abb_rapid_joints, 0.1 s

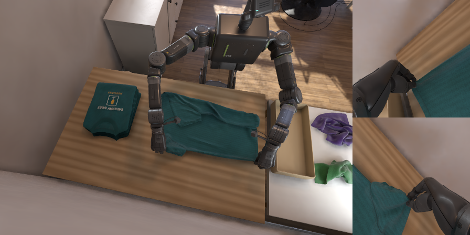R joints 102 47 -98 58 95 -51 1, 690 -378 96, 0 0 -100, 99 17 0, 0, tips 14 38 125, 22 50 126, 6 50 126, -13 47 122, -28 49 109. L joints 76 17 -49 61 40 -73 22, 709 137 64, 0 0 -100, -99 16 0, 0, tips 15 -41 125, 21 -53 127, 2 -50 127, -12 -47 122, -28 -49 110. Torso joints 210. Base. Camera 926 -271 1070, -40 -5 -92, -10 99 -1
T_ROB_R: MoveAbsJ [102.0,46.6,-97.9,57.7,94.5,-50.7,1.2], vmax, fine, tool0;
T_ROB_R: g_MoveTo 0.0;
T_ROB_R: Set_thumb [14.5,38.4,125.0];
T_ROB_R: Set_index [22.5,50.3,125.7];
T_ROB_R: Set_middle [6.4,49.9,126.4];
T_ROB_R: Set_ring [-12.6,47.1,121.7];
T_ROB_R: Set_little [-27.8,49.4,109.2];
T_ROB_L: MoveAbsJ [75.8,17.1,-48.8,61.3,40.3,-72.9,21.6], vmax, fine, tool0;
T_ROB_L: g_MoveTo 0.0;
T_ROB_L: Set_thumb [14.7,-40.6,125.3];
T_ROB_L: Set_index [21.4,-53.5,126.6];
T_ROB_L: Set_middle [1.8,-50.4,127.0];
T_ROB_L: Set_ring [-12.3,-47.0,121.6];
T_ROB_L: Set_little [-27.8,-49.2,109.7];
Set_torso [210.3];
Set_base [0.0,0.0,0.0];

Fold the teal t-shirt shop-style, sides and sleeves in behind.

T_ROB_R: MoveAbsJ [105.1,49.5,-99.0,64.2,90.8,-52.6,8.7], vmax, fine, tool0;
T_ROB_R: Set_thumb [19.6,76.7,104.6];
T_ROB_R: Set_index [18.0,27.6,114.1];
T_ROB_R: Set_middle [4.8,36.9,119.4];
T_ROB_R: Set_ring [-12.6,47.3,121.7];
T_ROB_R: Set_little [-27.8,49.6,109.2];
T_ROB_L: MoveAbsJ [75.7,18.3,-48.5,64.3,40.5,-74.8,22.5], vmax, fine, tool0;
T_ROB_L: Set_thumb [20.4,-80.1,104.0];
T_ROB_L: Set_index [19.0,-30.0,115.9];
T_ROB_L: Set_middle [5.4,-36.6,119.2];
T_ROB_L: Set_ring [-12.3,-47.1,121.6];
T_ROB_L: Set_little [-27.8,-49.6,109.6];
Set_base [0.1,0.2,0.0];
